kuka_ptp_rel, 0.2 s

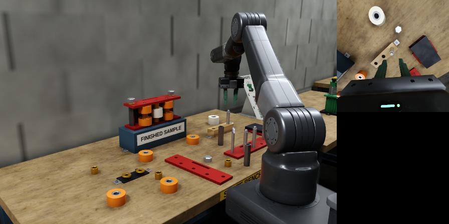R joints 22 60 42 0 78 4, 677 -316 147, -1 0 -100, -43 -90 0, 33. Torso joints 510. Base. Camera -455 660 504, 84 -47 -26, -49 -87 -1

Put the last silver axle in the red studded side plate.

PTP_REL {A1 -0.08, A2 2.05, A3 -2.54, A4 0.00, A5 0.47, A6 0.08}
